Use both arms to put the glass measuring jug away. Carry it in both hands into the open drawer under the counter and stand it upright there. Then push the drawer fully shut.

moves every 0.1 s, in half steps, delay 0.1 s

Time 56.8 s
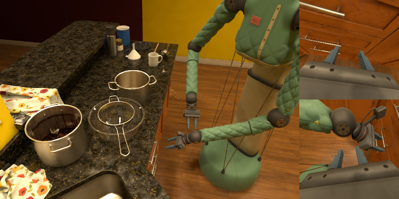C538 R575777522496563423400491497038e597692678 L533803510419556520524500597060e690717485

hold
hold
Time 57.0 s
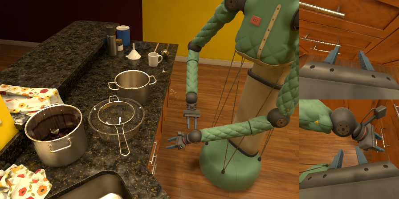C538 R575777522496563423400491497038e597692678 L533803510419556520524500597060e690717485

done
